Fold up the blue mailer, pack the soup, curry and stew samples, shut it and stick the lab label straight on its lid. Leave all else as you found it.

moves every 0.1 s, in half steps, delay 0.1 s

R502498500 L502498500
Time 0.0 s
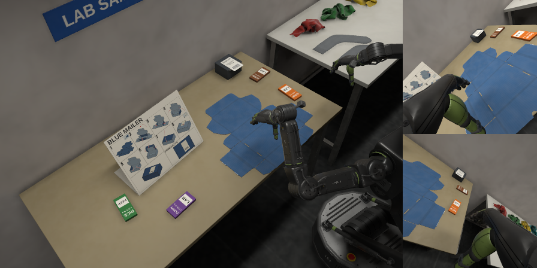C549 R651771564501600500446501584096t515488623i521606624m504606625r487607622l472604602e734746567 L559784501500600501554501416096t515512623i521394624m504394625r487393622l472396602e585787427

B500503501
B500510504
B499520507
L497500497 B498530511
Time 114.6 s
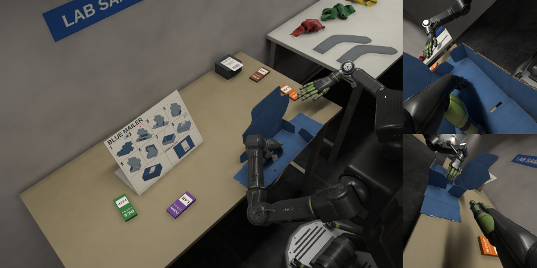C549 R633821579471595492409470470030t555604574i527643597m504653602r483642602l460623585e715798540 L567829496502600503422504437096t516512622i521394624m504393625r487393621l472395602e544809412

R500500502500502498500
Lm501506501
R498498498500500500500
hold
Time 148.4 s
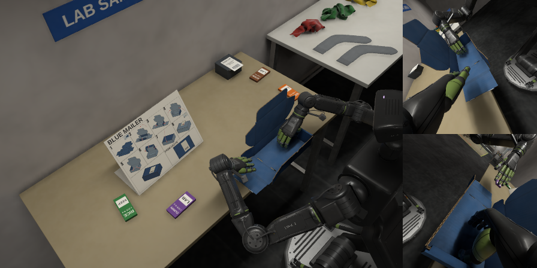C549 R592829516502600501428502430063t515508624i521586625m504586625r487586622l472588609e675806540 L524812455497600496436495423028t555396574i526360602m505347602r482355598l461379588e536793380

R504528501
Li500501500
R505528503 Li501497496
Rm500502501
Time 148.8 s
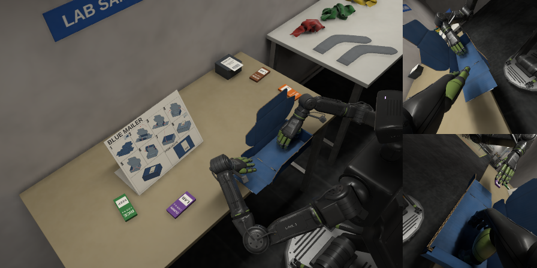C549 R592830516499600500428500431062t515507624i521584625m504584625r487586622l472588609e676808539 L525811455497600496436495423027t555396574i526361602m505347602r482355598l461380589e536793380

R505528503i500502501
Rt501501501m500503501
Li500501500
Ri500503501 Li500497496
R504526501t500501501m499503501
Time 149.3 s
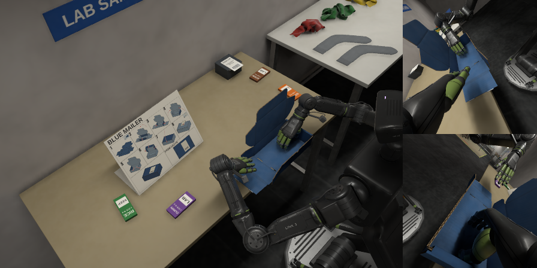C549 R592830516499600500428500431062t515508625i521584626m504585625r487586622l472588609e676807539 L525811455497600496436495423027t555396574i526361602m505347602r482355598l461380589e536793380

hold
Rm499503501
Ri500502500m500501500 Li500501500
Rt500505500i500498500m500499500 Li500497497
Rt501512499i500494499m500497499
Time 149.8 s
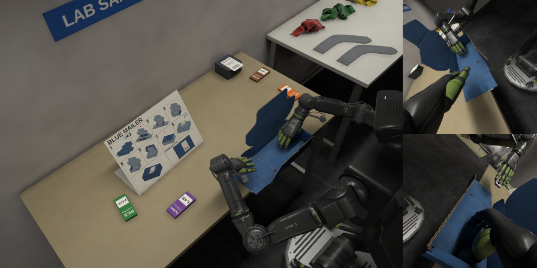C549 R592830516499600501428500431062t515508625i521584626m504585625r487586622l472588609e676807539 L525811455497600496436495423028t555396574i526361602m505347602r482355598l461380589e536793380

Rt501518498i500492499m500495499 L497502505
Rt501517499m500496500 L483510514498502502500i500500499
Rt501514499i500494500m500499500 L467518528497502503500i500500499
Rt501508499i500496500m500502500 L448530544495504505500i500500499
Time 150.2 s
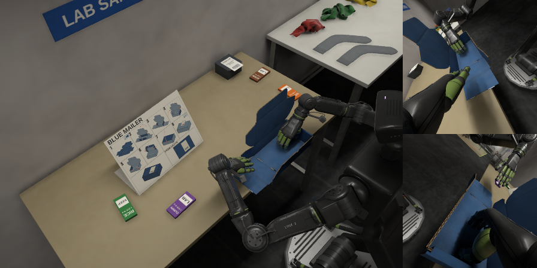C549 R592830516500600501428500431057t515511625i521584625m504581625r487586622l472588609e676807539 L522813457496600496435494424028t555396574i526359600m505347602r482355598l461380589e536793382

Rt501505500i500497501 L434540555493506506500i501497496
Rt500502500i500498501m500503501 L435542559493506506500
Rt500501501i500499501 L454538561493504506500
L494532569495504503500
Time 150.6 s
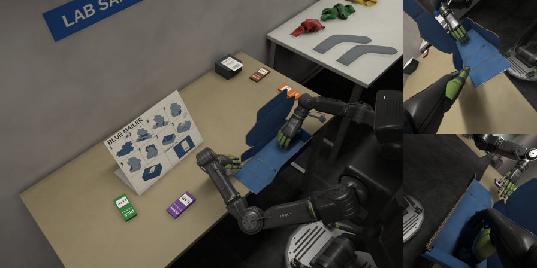C549 R591830516500600500428500431057t515511624i521584625m504583625r487586622l472588609e676807539 L508823470493599490433488427028t555396574i527360601m505347602r482355598l461380588e534792403

Rt500499500m500502500 L529524569496504499500i500497496
Ri499500500 L544516552496502499500
L542510524498502498500
Ri500501500 L531506483498500498500i500496495
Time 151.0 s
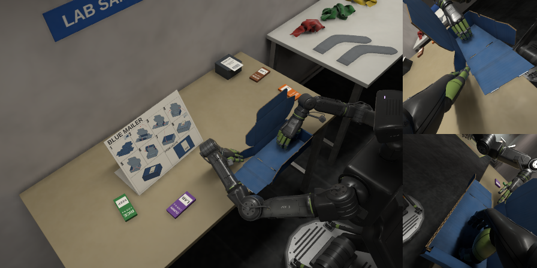C549 R591830516500600500428500431058t515511624i521584625m504584625r487586622l472588609e676807539 L515827480494599487431486429028t555396574i527360601m504347602r482355598l461380588e535795411

L525502454i499496494
L531500446498494500500
Rt500498500 L543500452498490502500i500501500e503510430
L556498463497488503500
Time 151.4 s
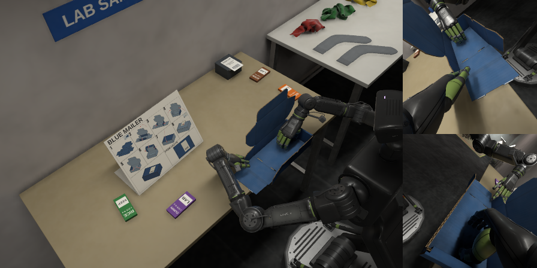C549 R591830516500600500428500431058t515511624i521584625m504584625r487586622l472588609e676807539 L522828470493599485434485426028t555396574i526359601m504346602r482355598l461379588e536798397

L562496474496486501500i500501500
Rm500502501 L566498486496482501500i501495494
L568498493495480503500i500494492
L569496506493478504500i498494492m505499499
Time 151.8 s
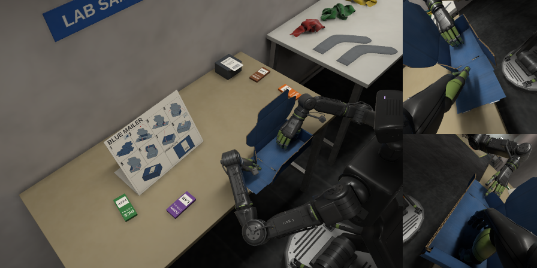C549 R591830515499600500428500431058t515510624i521584625m504583625r487586622l472588609e676807539 L536827465494598482446481418027t555396574i529360601m500348603r482355598l461379588e538800388

L567492516492476502500i497495493m505499499
L565492525492472502500i496496494m506498498
L558490531491470504500i497499498m506497497
L553490536490468502500i500501500
